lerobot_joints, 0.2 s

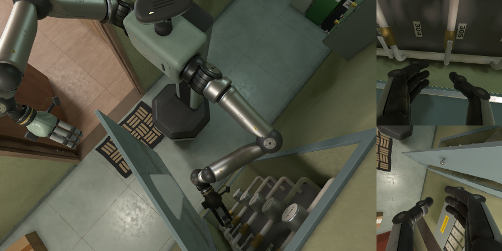R joints 135 14 -114 68 -49 67 62, 578 44 1452, -10 59 -80, -34 74 58, 24, tips 0 -22 144, 23 20 146, 0 20 146, -23 20 146. L joints -46 90 19 113 -26 -97 -39, 447 699 1161, 28 96 -9, 5 8 100, 40, tips 0 29 145, 23 -28 146, 0 -28 147, -23 -28 147. Torso joints 868. Camera 409 425 2250, -16 -13 -98, -65 76 1
{"right_j1.pos": 134.9, "right_j2.pos": 14.4, "right_j3.pos": -114.3, "right_j4.pos": 67.8, "right_j5.pos": -48.9, "right_j6.pos": 67.4, "right_j7.pos": 61.9, "right_grip.pos": 19, "right_thumb_x.pos": 0.0, "right_thumb_y.pos": -21.6, "right_thumb_z.pos": 144.4, "right_index_x.pos": 23.0, "right_index_y.pos": 19.8, "right_index_z.pos": 146.3, "right_middle_x.pos": 0.0, "right_middle_y.pos": 19.8, "right_middle_z.pos": 146.3, "right_ring_x.pos": -23.0, "right_ring_y.pos": 19.8, "right_ring_z.pos": 146.3, "left_j1.pos": -46.1, "left_j2.pos": 89.8, "left_j3.pos": 18.7, "left_j4.pos": 113.1, "left_j5.pos": -26.1, "left_j6.pos": -96.8, "left_j7.pos": -39.2, "left_grip.pos": 31, "left_thumb_x.pos": 0.0, "left_thumb_y.pos": 29.4, "left_thumb_z.pos": 144.7, "left_index_x.pos": 23.0, "left_index_y.pos": -27.7, "left_index_z.pos": 146.5, "left_middle_x.pos": 0.0, "left_middle_y.pos": -27.9, "left_middle_z.pos": 146.6, "left_ring_x.pos": -23.0, "left_ring_y.pos": -27.8, "left_ring_z.pos": 146.7, "t1.pos": 868.3}

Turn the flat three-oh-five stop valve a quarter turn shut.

{"right_j1.pos": 134.9, "right_j2.pos": 14.4, "right_j3.pos": -114.3, "right_j4.pos": 67.8, "right_j5.pos": -48.9, "right_j6.pos": 67.4, "right_j7.pos": 61.9, "right_grip.pos": 19, "right_thumb_x.pos": 0.0, "right_thumb_y.pos": -22.0, "right_thumb_z.pos": 144.5, "right_index_x.pos": 23.0, "right_index_y.pos": 20.1, "right_index_z.pos": 146.4, "right_middle_x.pos": 0.0, "right_middle_y.pos": 20.1, "right_middle_z.pos": 146.4, "right_ring_x.pos": -23.0, "right_ring_y.pos": 20.1, "right_ring_z.pos": 146.4, "left_j1.pos": -44.9, "left_j2.pos": 91.3, "left_j3.pos": 18.2, "left_j4.pos": 109.9, "left_j5.pos": -36.3, "left_j6.pos": -98.5, "left_j7.pos": -28.3, "left_grip.pos": 32, "left_thumb_x.pos": 0.0, "left_thumb_y.pos": 29.9, "left_thumb_z.pos": 144.6, "left_index_x.pos": 23.0, "left_index_y.pos": -28.0, "left_index_z.pos": 146.5, "left_middle_x.pos": 0.0, "left_middle_y.pos": -28.3, "left_middle_z.pos": 146.6, "left_ring_x.pos": -23.0, "left_ring_y.pos": -28.4, "left_ring_z.pos": 146.7, "t1.pos": 868.3}
